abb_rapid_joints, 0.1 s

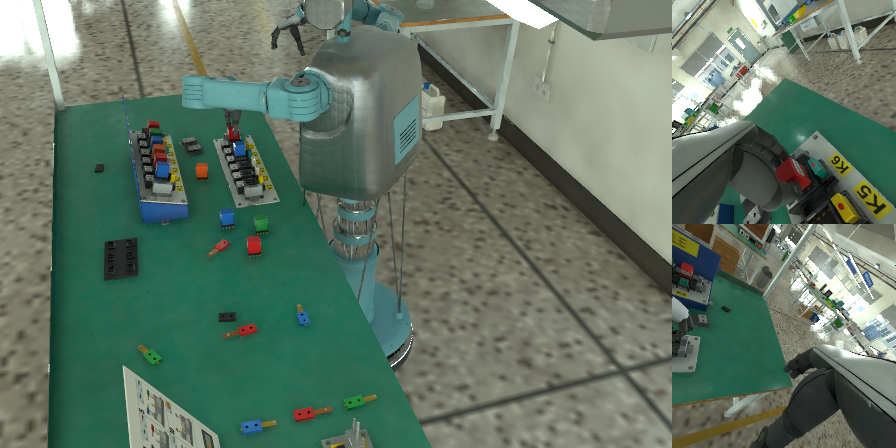R joints 62 74 -36 131 67 -87 49, 442 -320 1076, 0 0 -100, 100 0 0, 96, tips 15 -11 123, 21 104 124, 4 105 125. L joints 93 14 -112 92 52 -42 56, 496 -44 871, 0 1 -100, -72 69 1, 24, tips 15 -28 124, 21 -67 125, 4 -67 125. Torso joints 309. Base. Camera -743 1645 1993, 36 -72 -59, -89 -46 3
T_ROB_R: MoveAbsJ [61.9,73.9,-36.1,130.6,66.9,-87.1,48.6], vmax, fine, tool0;
T_ROB_R: g_MoveTo 96.0;
T_ROB_R: Set_thumb [15.3,-10.9,123.4];
T_ROB_R: Set_index [21.3,104.2,124.3];
T_ROB_R: Set_middle [4.0,105.2,125.2];
T_ROB_L: MoveAbsJ [93.1,13.5,-111.9,92.4,52.0,-41.9,56.4], vmax, fine, tool0;
T_ROB_L: g_MoveTo 24.3;
T_ROB_L: Set_thumb [15.0,-27.6,123.8];
T_ROB_L: Set_index [21.1,-66.6,124.7];
T_ROB_L: Set_middle [3.8,-67.3,124.8];
Set_torso [308.9];
Set_base [0.0,0.0,0.0];

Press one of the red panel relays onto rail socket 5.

T_ROB_R: MoveAbsJ [61.9,73.9,-36.1,130.5,66.9,-87.2,48.6], vmax, fine, tool0;
T_ROB_R: Set_thumb [14.7,-11.6,123.2];
T_ROB_R: Set_middle [4.1,105.8,125.1];
T_ROB_L: MoveAbsJ [92.2,13.4,-112.0,91.9,51.2,-41.5,56.5], vmax, fine, tool0;
T_ROB_L: g_MoveTo 9.4;
T_ROB_L: Set_thumb [17.2,-50.9,115.8];
T_ROB_L: Set_index [20.5,-51.1,119.7];
T_ROB_L: Set_middle [4.0,-59.4,121.9];
Set_base [0.1,0.1,0.0];
